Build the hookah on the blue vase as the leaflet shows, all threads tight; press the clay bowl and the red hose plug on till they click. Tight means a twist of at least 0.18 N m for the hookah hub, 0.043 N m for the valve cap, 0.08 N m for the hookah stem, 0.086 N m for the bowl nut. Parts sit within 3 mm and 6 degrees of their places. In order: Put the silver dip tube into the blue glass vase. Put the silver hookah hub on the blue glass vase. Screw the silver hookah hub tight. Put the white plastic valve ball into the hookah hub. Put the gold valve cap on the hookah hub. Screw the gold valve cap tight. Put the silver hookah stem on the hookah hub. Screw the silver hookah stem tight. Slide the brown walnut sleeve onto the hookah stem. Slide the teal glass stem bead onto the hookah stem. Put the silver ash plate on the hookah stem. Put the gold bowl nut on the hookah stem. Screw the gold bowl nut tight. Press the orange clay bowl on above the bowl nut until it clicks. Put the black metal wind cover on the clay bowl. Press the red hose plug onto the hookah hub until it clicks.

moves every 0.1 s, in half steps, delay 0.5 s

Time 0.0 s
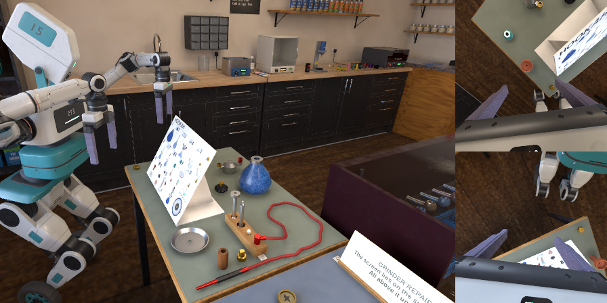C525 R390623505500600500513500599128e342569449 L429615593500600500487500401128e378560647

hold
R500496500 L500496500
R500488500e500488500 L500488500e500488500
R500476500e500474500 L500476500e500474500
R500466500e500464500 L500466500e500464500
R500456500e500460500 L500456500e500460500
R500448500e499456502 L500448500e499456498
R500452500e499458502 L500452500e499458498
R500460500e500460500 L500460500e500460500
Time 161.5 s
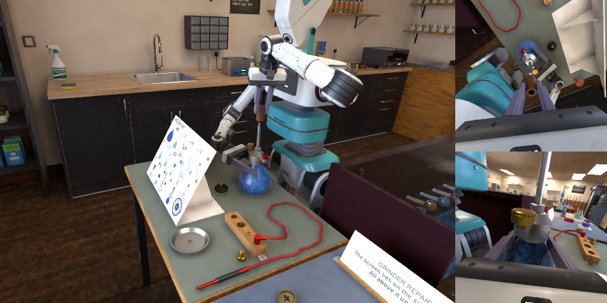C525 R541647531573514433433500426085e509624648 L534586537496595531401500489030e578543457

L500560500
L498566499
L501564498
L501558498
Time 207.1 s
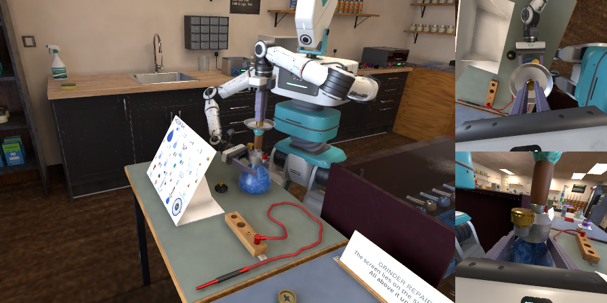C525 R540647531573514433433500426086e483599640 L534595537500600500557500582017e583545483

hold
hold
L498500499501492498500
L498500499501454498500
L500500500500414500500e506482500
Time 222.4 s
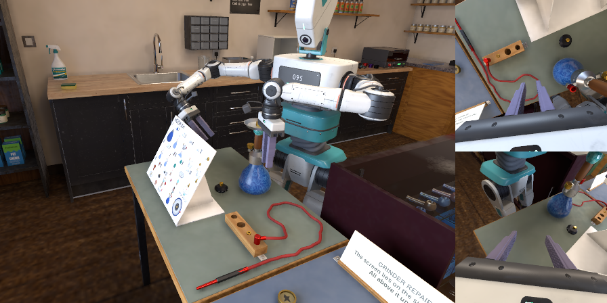C525 R479639597564573476471494405078e483568668 L538620491501600500476500597028e609556467

R421518463508516542500
R451520475502508528500
R481524488500502513500
R495516494
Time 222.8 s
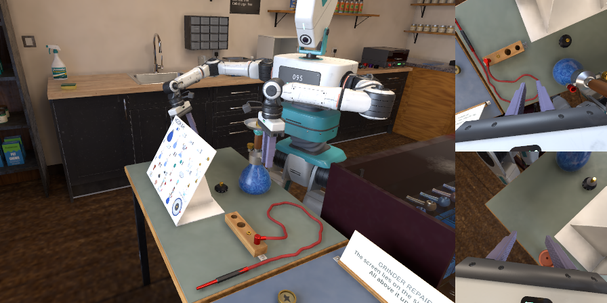C525 R456645603532595495458509410078e481566664 L538620491500600500477500597028e609555467

hold
hold
R500500500
R500502500
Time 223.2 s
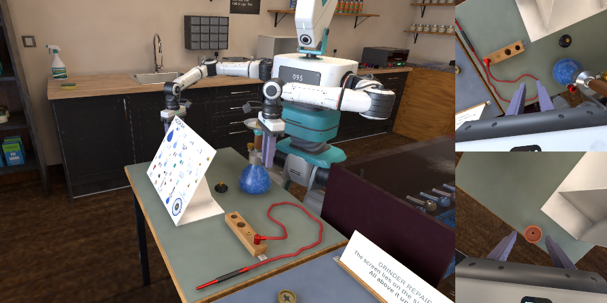C525 R440649597502600501446502416078e478566658 L538620491500600500477500597028e609555467

R500512500
R501524498498500501500
R500538500
R498544499
R498538499
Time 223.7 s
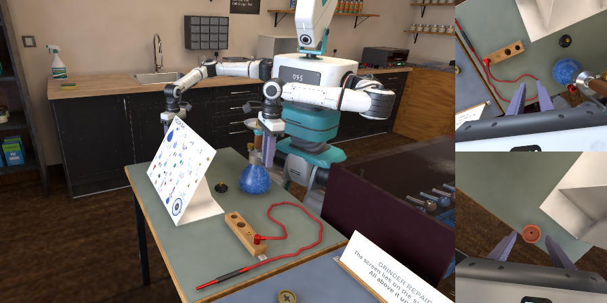C525 R439651596500600501446501416078e478567658 L538620491500600500477500597028e609555467

R500526500
R502514501
hold
hold
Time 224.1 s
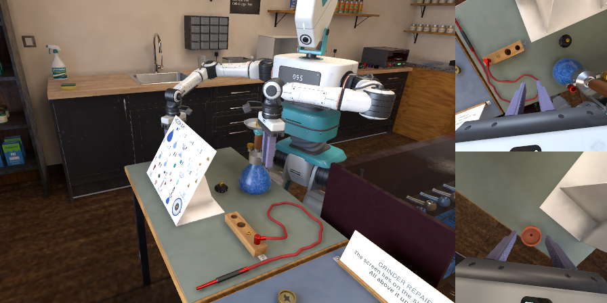C525 R439657596500600499446500416078e478568657 L538620491500600500477500597028e609555467

R500498500500500500469
hold
hold
hold
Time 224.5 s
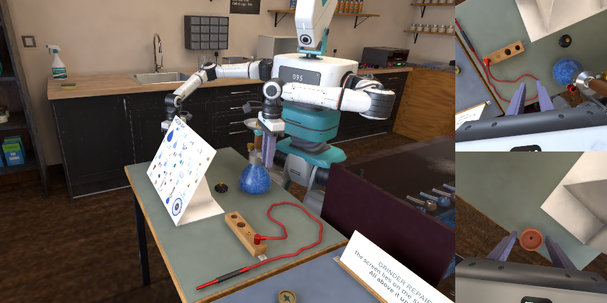C525 R439662596500600499446499416078e478570656 L538620491500600500477500597028e609555467

hold
hold
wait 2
R500486500
R502468501
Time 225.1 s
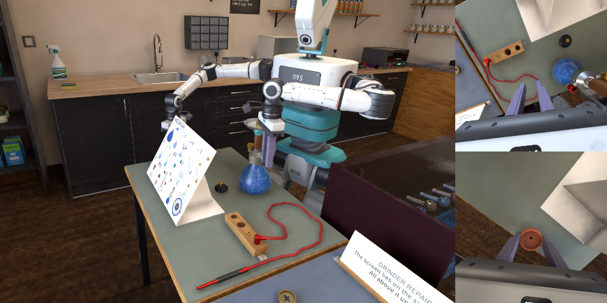C525 R439662596500600499446499416057e478570656 L538620491500600500477500597028e609555467

R513446506500494500500
R525430514500488500500
R535418521500484500500
R544412526501480498500
R550410528501476498500
R553410531501476498500
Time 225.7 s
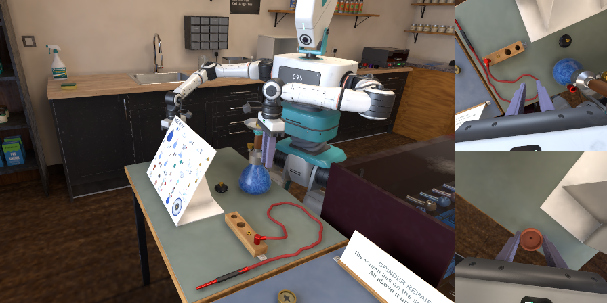C525 R439658596500600499446499416057e478569657 L538620491500600500477500597028e609555467

R556410528501476498500
R559412524501474498500
R566416518502474499500
R571420507502472499500
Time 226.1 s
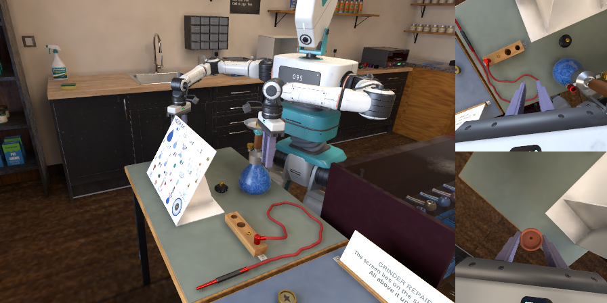C525 R446641600499600499457499410057e482564666 L538620491500600500477500597028e609555467

R580430491501472498500
R586442478501472498500
R588454460501474498500e478484468
R585464442501474498500e464474445
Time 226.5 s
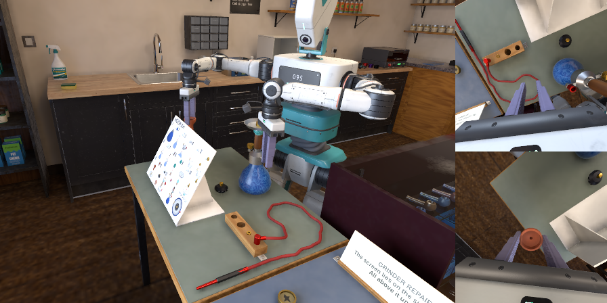C525 R459621606499600499475499403057e488561676 L538620491500600500477500597028e609555467

R580466430501474498500
R575466425501474498500
R570464421499476498500
R569464419499476498500
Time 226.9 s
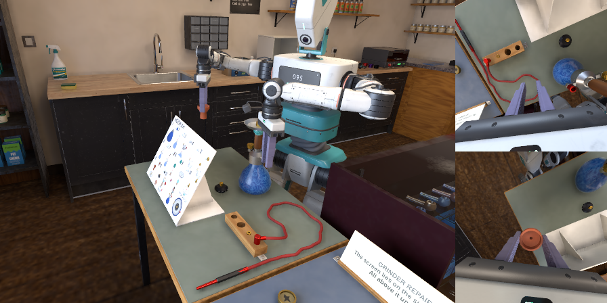C525 R476606605499600499495499400057e489559677 L538620491501600500477500597028e609555467

R565464417499476498500
R563464417499474498500e488458388
R561462416499474498500e500452391
R559462416500476500500e512442399
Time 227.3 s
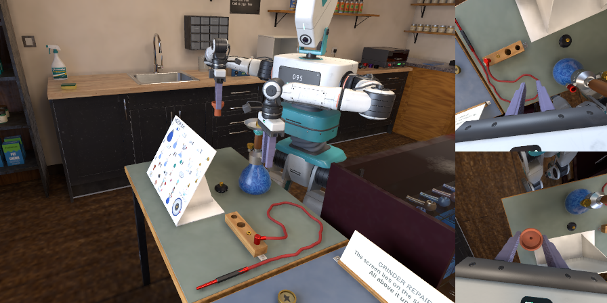C525 R493598591499600500515500401057e480553662 L538620491501600500477500597028e609555467

R559464416498476499500e523442403
R559464416498476499500e527456404
R559464418498476499500e534466404
R558466419498476499500e543462415
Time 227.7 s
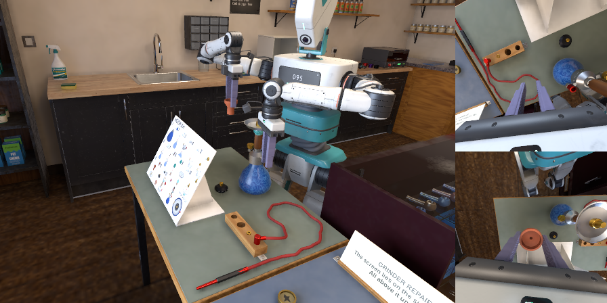C525 R507590574500600500533500406057e475545638 L538620491501600500477500597028e609555467

R552474426498478499500e546458432
R541486439498482501500e540472445
R527502460498488501500 L500500500
R512512481
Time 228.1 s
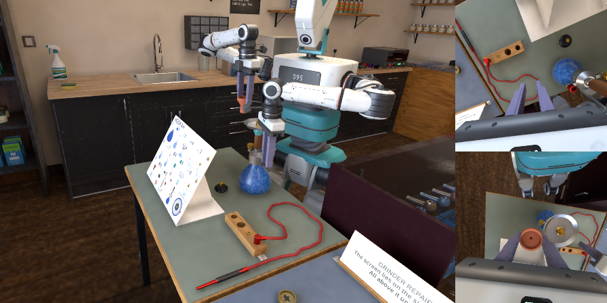C525 R520582555500600500550500413057e479533615 L538620491500600500477500597028e609555467

R504510493
hold
hold
hold
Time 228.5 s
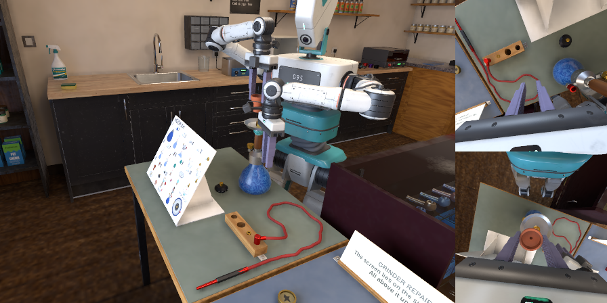C525 R532576539500600500564500423057e489525598 L538620491500600500477500597028e609555467

R499510502501500498500
R499520502
R499524502501500498500
R500520500
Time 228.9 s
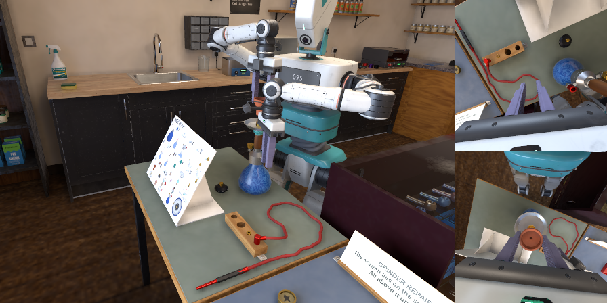C525 R534578536500600500565500424057e490526595 L538620491500600500477500597028e609555467

R500512500
hold
hold
hold
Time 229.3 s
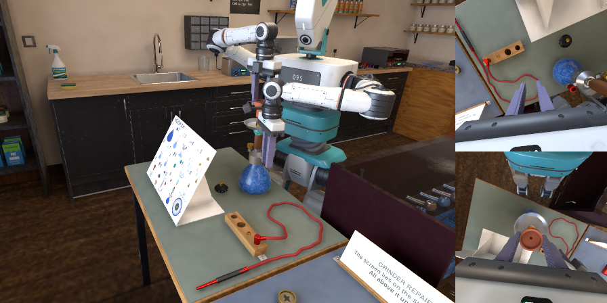C525 R534581536501600500565499424057e489527595 L538620491500600500477500597028e609555467

R500508500
R498516501
R498518501
R498516499
R498520499
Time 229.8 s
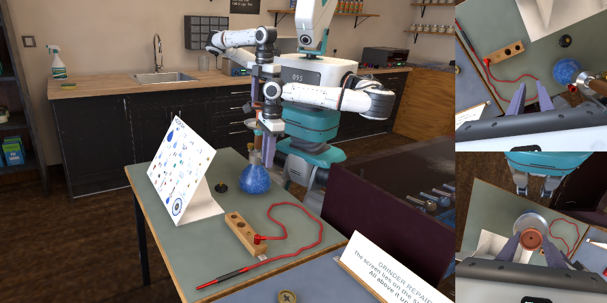C525 R534584536501600500565499424057e488529595 L538620491500600500477500597028e609555467

R498526499
R498528501
R498532501
hold
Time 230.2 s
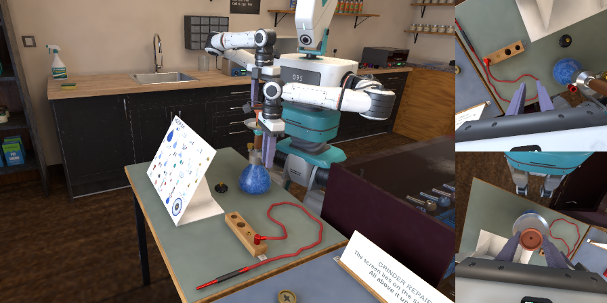C525 R534586537501600500565499424057e487530596 L538620491500600500477500597028e609555467

hold
hold
R498520501
R498508501
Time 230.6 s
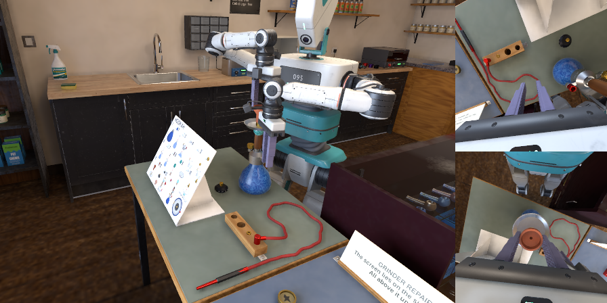C525 R534586537501600499565499424057e487530595 L538620491500600500477500597028e609555467

R498502501
R498498501
R498496501
hold
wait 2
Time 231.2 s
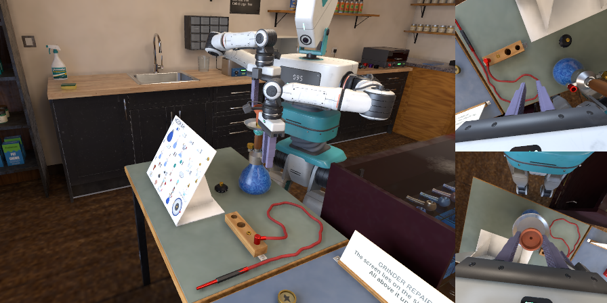C525 R534586536501600499565499424057e488530595 L538620491500600500477500597028e609556467

hold
R500498500502500501515
hold
hold
